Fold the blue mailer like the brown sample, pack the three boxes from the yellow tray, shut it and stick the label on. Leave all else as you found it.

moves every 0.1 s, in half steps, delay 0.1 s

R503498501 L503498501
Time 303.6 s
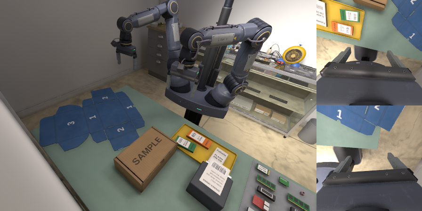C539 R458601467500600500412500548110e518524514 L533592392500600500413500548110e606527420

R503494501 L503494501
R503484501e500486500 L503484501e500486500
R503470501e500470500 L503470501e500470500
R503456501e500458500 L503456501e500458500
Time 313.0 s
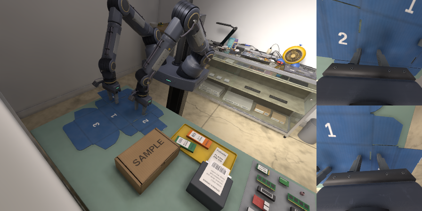C539 R443644429507600495420508560046e449524479 L485644410493600505420491560046e529520424

R498476501 L500474476500502500500
R473476499498504501500 L493474446500504500500
R449484499500508500500 L488486420500508500500
R433496497500510500500 L486498405500508500500
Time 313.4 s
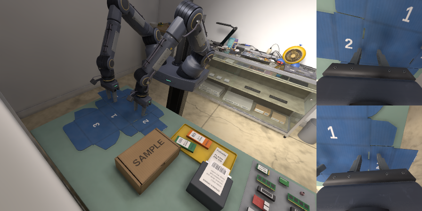C539 R438640428507600495422508562046e447523482 L484640400493600506422491562046e532521420

R430500496500512500500 L487502403500510500500
R431502498500512500500 L486502401501510502500
R439504497500510500500 L488502405499508503500
R460510498500506500500 L490508424498506501500
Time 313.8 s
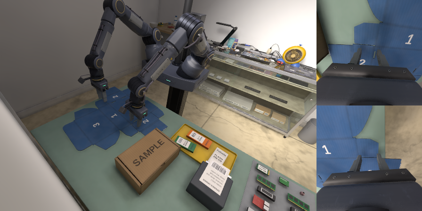C539 R424641427507600494427509568046e442527483 L481640379493600507426490567046e533531411

R483518501 L492514444500506500500
R498518501 L498520470
R501514502 L500518491
R501508502 L501510502498500501500
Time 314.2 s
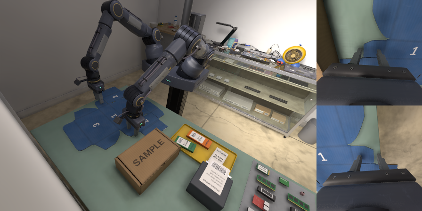C539 R422644427507600494428509569046e440530482 L480644371493600507428490569046e532539408

hold
hold
R505502498 L496502506
R508502494 L490502511
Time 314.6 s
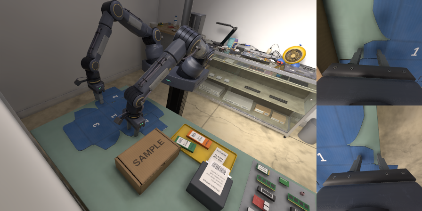C539 R422644427506600494428508569046e440531482 L480644371493600506428491569046e532539408

R512502492 L487502515
R515500489497500499500 L485500516
R512494492 L490496511
R509488496 L494488507
